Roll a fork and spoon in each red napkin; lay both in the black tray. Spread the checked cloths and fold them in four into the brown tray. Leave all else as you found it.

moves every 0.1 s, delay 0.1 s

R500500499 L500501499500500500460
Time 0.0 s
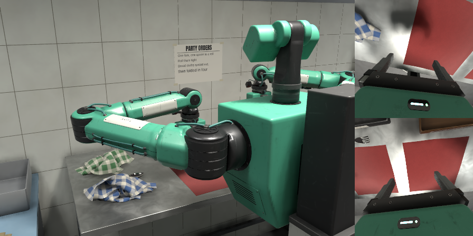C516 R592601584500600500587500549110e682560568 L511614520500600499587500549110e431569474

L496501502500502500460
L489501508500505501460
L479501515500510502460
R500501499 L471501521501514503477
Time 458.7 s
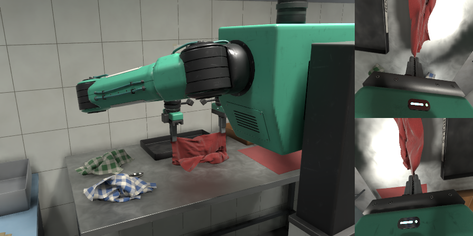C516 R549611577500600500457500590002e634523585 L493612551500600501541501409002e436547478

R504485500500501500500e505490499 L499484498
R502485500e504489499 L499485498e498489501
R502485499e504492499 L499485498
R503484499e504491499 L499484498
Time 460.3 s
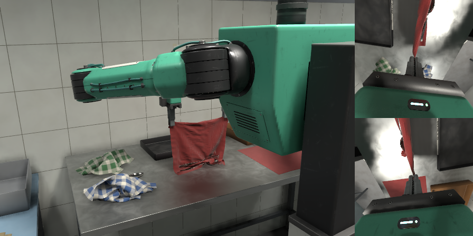C516 R552594577500600500458500591002e641514584 L492595550500600501541500409002e433538477

hold
hold
R503501495501501501500 L502501494501500501500
R505502490502501501500 L505502489502500501500
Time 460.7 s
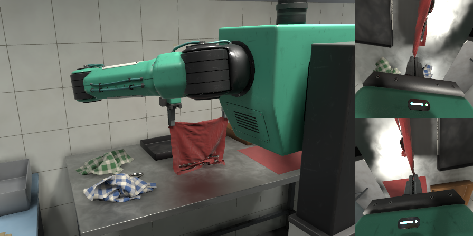C516 R552594577500600500458500591002e641514584 L492595549500600501541501409002e433538477

R508503484503500501500 L508503484503500501500
R510504480504499502500 L509504481504500502500
R510504479505500502500e505497499 L510504479504500502500
R511504479505500502500 L510504478505500502500
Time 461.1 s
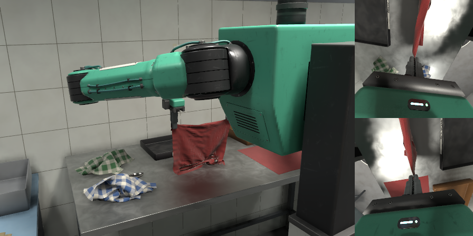C516 R555596570497600505458494591002e643514584 L495596543498600506541506409002e432539473

R510505479504500502500 L510505478505500502500
R510506479504500502500 L510506478504500502500
R510507480504500502500 L510507480504500502500
R510508480505500502500 L509508480504500502500
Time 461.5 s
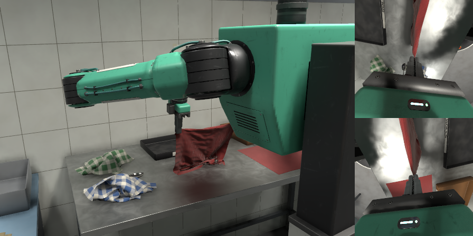C516 R559598561494599512459487590002e645514583 L499598534495599513541514410002e430541469

R510510481505500502500 L509510480505500502500e499505494
R509511481505500502500 L509512481505500502500e499505495
R509512481505500502500 L509512481505500502500
R509512482505500502500 L509512482505500502500
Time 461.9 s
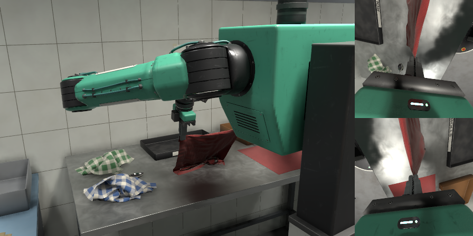C516 R563601554492598518459480589002e645517584 L503602526492598519540521411002e429543466

R508513482505500503500e492508502 L509513482505500502500
R508514482505500503500e490510502 L508514482505500502500
R508515484505500502500e490516502 L507515483505500502500
R508517485505500502500e491520501 L507517485504500502500e501508498
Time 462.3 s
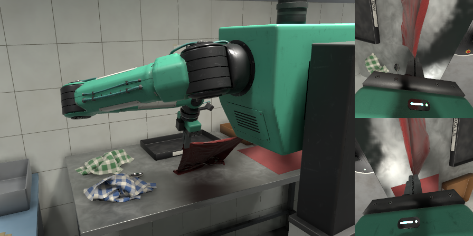C516 R566607545488596526460471587002e641522584 L506608518489596527539530413002e429548464

R507518486505500502500 L507517486504500503500e504514499
R507518486505500502500 L508517486505500503500e505518498
R506518486505500503500 L507518486505499502500
R506518487505500503500 L506518487505500502500
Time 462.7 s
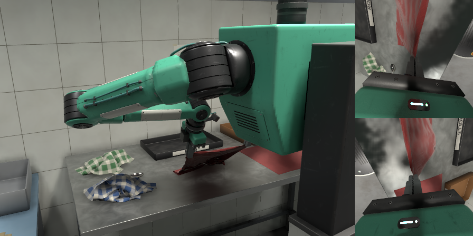C516 R569615540485593533461463585002e637531585 L509615512485593534538537415002e430554463

R506520488505500502500 L505520488505500502500
R505521489505500502500 L505521490505500502500
R504521490505500502500e496531495 L504521491505500502500
R504521492505500503500e503534492 L504521491505500503500
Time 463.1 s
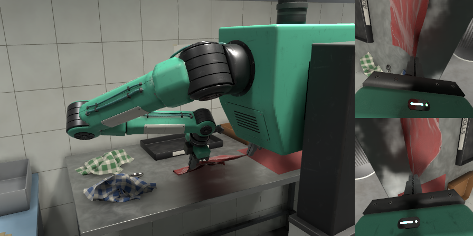C516 R571624535482590540463456582002e632542584 L511624508482590541537544418002e432562461

R503522494505500503500e503531492 L503522494505500503500
R502523497505500503500e506530490 L502523497505500502500
R500523499505500502500e508530489 L501524499506500502500
R500523500506500502500e505526490 L500523500506500502500
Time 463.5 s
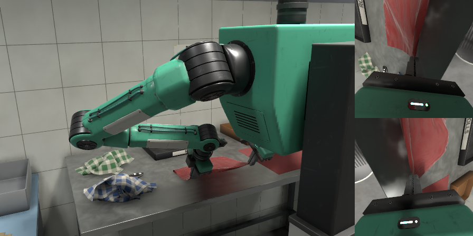C516 R572633533479586547465449578002e633556580 L512634506479585547535552422002e435569458

R500519501505500503500e503518492 L500518501504500502500
R499513501503499502500e505512494 L499513501503500502500
R500507501 L500508500
R500503499501500501500
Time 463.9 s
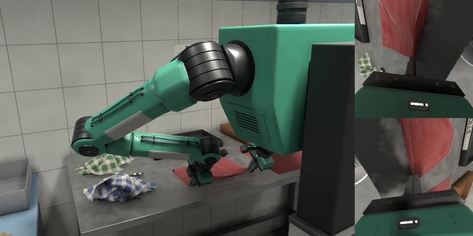C516 R572640534476582552465443575002e636565576 L512641506476582552533557425002e437574457

hold
R500501499500500500500
L500500500
R501500500
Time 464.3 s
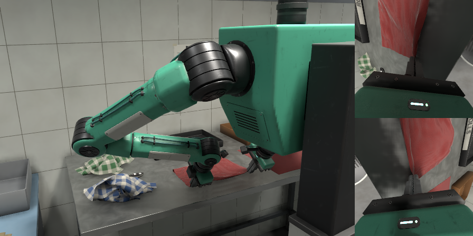C516 R572640533476582552466443574002e636566576 L512641506477582552534557425002e437574457

hold
hold
R499495502498500499500 L499495502499500499500
R497489505496500498500 L497489506497500498500
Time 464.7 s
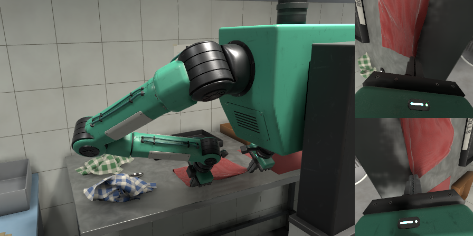C516 R572640534476582552466443575002e636566576 L512641506477582552534557425002e437574457

R496483509494500497500 L496483509494500497500
R494478512493500497500 L495479511492500497500e492477510
R494476514492500496500 L494476513492500497500e492474511
R494476514492500496500 L494475514492500496500e492474509
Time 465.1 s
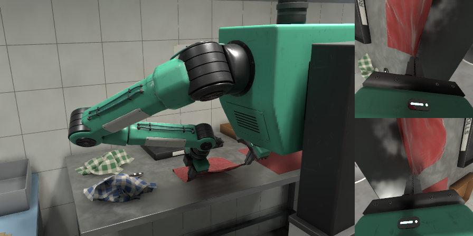C516 R570632538480588544463452580002e639557579 L510632511480587544536549420002e434567459

R493477515492500496500 L493477515492500496500
R492477516492500496500 L492477516492500497500
R492478516492500496500 L492478516492500497500
R493478517492500496500 L492478517492500496500
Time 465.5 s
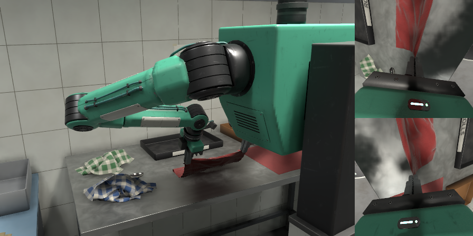C516 R566621545485594532461465585002e643544582 L506622518485593533539536415002e431556463

R493478517493500496500e505472503 L492479517492500496500
R492478517493501497500 L492479517493500497500
R491481518493500497500 L491481518493500497500
R490484520493500496500 L490483520493500497500
